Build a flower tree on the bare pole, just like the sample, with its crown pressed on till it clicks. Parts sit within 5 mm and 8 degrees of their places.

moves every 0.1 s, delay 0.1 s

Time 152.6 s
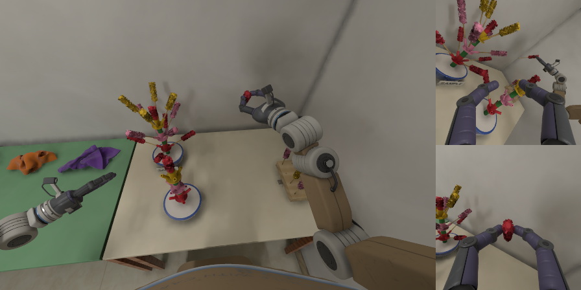C549 R525573372461516591586471542014t500484646i500515646e569601268 L414613323574501568542422455038t500528646i500474646e385591229 E494549

R485524480499482494500 L532490533510501514500
R479521484498482493500 L533490533511501514500
R472517490496482492500 L534489533511501515500
R469513496495483491500 L533489531511500515500
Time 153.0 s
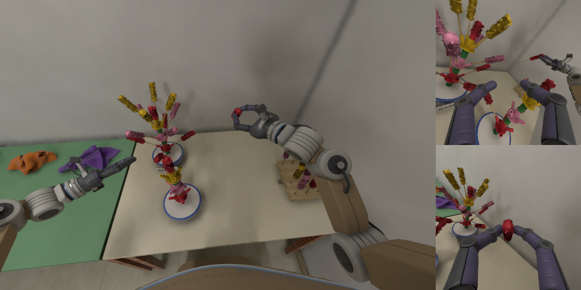C549 R516584364442523578570465562014t500484646i500515646e578601266 L427609338575505567555440443041t500529646i500471646e390594238 E494549

R466509503495484490500 L532490528511500515500
R462505508494484489500 L534489526511501515500
R461500512494485489500 L533489523510501515500
R462497514494487490500 L532489522511501515500
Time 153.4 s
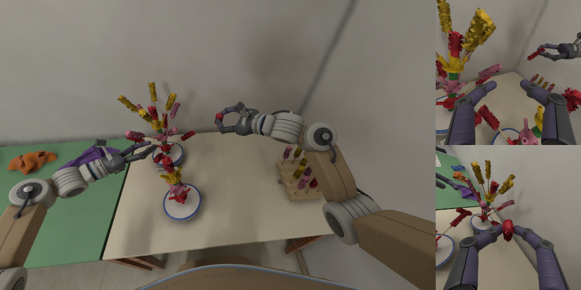C549 R500588366430538561548462579014t500484646i500515646e576593281 L441605350574511567565463434041t500529646i500471646e395595247 E494549

R467496513495490492500 L532490519511501515500
R475496510496493494500 L532489517511501514500
R487497504498496496500 L533489515511501514500
R496497500 L533489515511501515500
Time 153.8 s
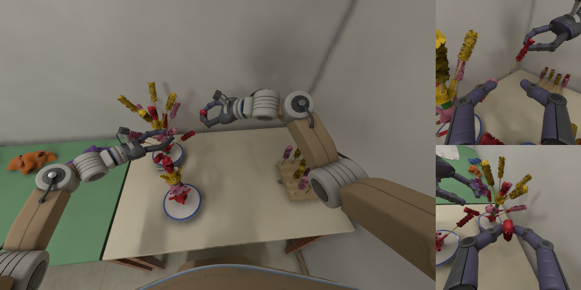C549 R487588371427549548533464587014t500484646i500515646e568580296 L455602358572515568569489429041t500529646i500471646e401595255 E494549

L532490513510501515500
L532489512510501515500
L532489511511501515500
L530490510511501514500
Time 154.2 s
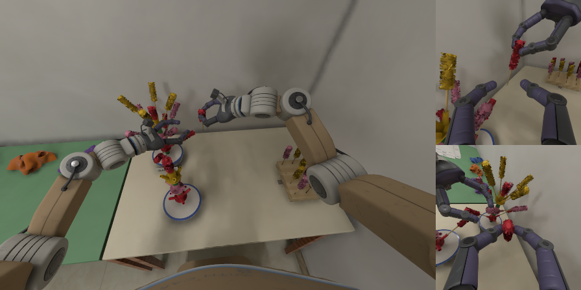C549 R487588371428550548532463587014t500484646i500515646e566578297 L468598364569520569568515428041t500529646i500471646e407594262 E494549

L525491507509501512500
L518493504506500509500
L509496501503500504500
L504498499
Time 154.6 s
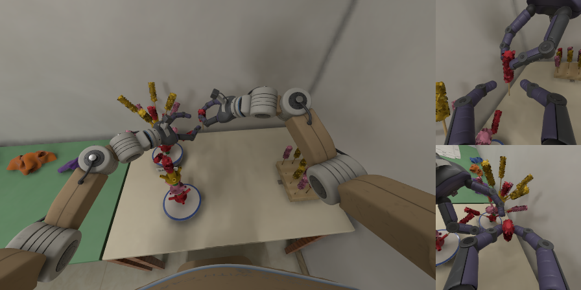C549 R487588371428550548533463587014t500484646i500515646e566578297 L477596367567523571563533430041t500529646i500471646e412592266 E494549

hold
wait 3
L499498498
R499498498
L499499499
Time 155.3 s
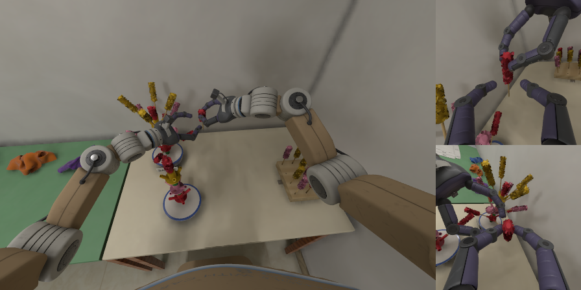C549 R487588371428550548533463587014t500484646i500515646e566578297 L477596367567522571563534430041t500529646i500471646e413592266 E494549

R500498498
hold
hold
L507500505500500501500t500499500i500502500
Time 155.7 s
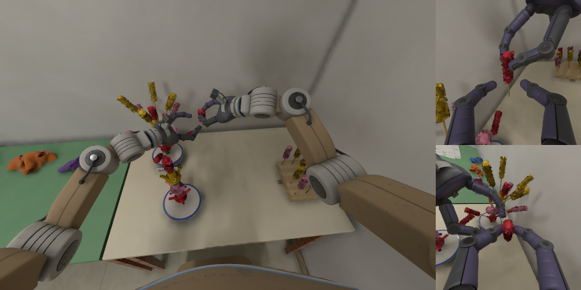C549 R487588370428550548533463587014t500484646i500515646e566578297 L477596368567522571563534430041t500529646i500471646e413592266 E494549

L514502512t500496500i500507499
L516503516500499501500i500504500
L515503513t500496500i500504500
L509500507t500496501i500503501
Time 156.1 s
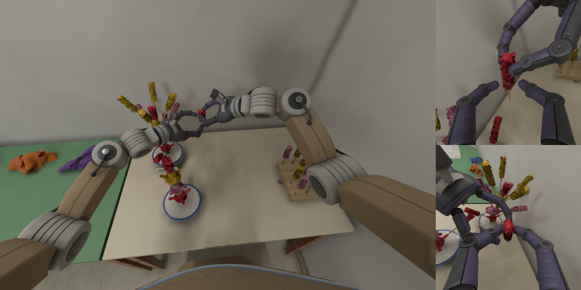C549 R487588370428550548533463587014t500484646i500515646e566578297 L482597373566523571563534430033t500526646i500476646e417591270 E494549

Lt500496501i500504501
Lt500496500i500504500
Lt500494500i500505500
Lt500494500i500505500
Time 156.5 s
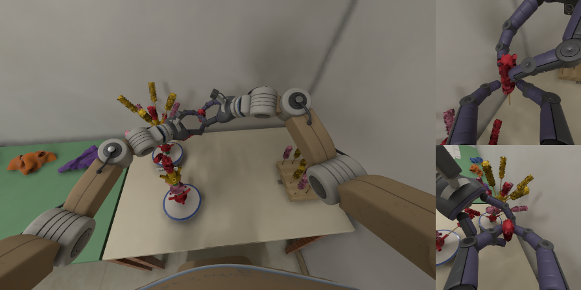C549 R487588370428550548533463587014t500484646i500515646e566578297 L484598374566523571563534430025t500521646i500480647e419590272 E494549

Rt500506498i500492497 Lt500495500i500505500
Rt500502499i500497499 Lt500499500i500501500
Rt500499500i500501500 Lt500496498i500506498
Rt500497500i500503500 Lt500493497i500511496
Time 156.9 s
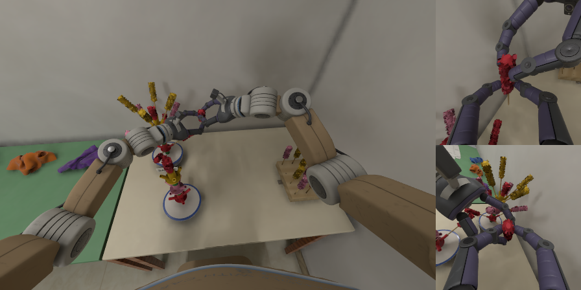C549 R487588370428550548533463587015t500483646i500516646e566578297 L484598374566523571563534430019t500518647i500482647e419590272 E494549

Rt500495500i500505500 Lt500491496i500514494
Rt500494500i500506500 Li500513495
Rt500495500 Lt500491497
Rt500498500
